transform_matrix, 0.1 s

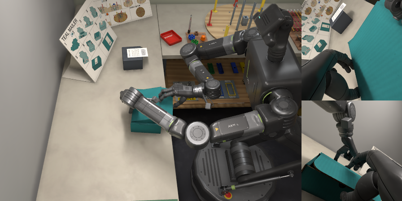R 470 6 864, 65 3 -76, 76 -6 65, 60, tips 15 9 124, 24 84 125, 6 84 125, -10 40 66, -22 39 59. L 644 -1 821, 15 -4 -99, -6 100 -5, 42, tips 15 -18 124, 24 -75 125, 6 -75 125, -10 -40 66, -21 -39 60. Base. Camera 572 926 1922, -2 -66 -75, -100 0 2
right matrix: 0.027 0.759 0.650 0.470 0.998 -0.058 0.026 0.006 0.057 0.648 -0.759 0.864; gripper: 0.060; thumb: 0.015 0.009 0.124; index: 0.024 0.084 0.125; middle: 0.006 0.084 0.125; ring: -0.010 0.040 0.066; little: -0.022 0.039 0.059
left matrix: -0.987 -0.056 0.147 0.644 -0.062 0.997 -0.037 -0.001 -0.145 -0.045 -0.988 0.821; gripper: 0.042; thumb: 0.015 -0.018 0.124; index: 0.024 -0.075 0.125; middle: 0.006 -0.075 0.125; ring: -0.010 -0.040 0.066; little: -0.021 -0.039 0.060
base: 0.000 0.000 0.000

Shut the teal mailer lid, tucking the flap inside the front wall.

right matrix: 0.027 0.755 0.655 0.488 0.998 -0.058 0.025 0.004 0.057 0.653 -0.755 0.892; thumb: 0.015 0.010 0.124; index: 0.023 0.084 0.125
left matrix: -0.987 -0.056 0.148 0.644 -0.062 0.997 -0.036 0.000 -0.146 -0.045 -0.988 0.822; thumb: 0.014 -0.018 0.124; little: -0.021 -0.040 0.059
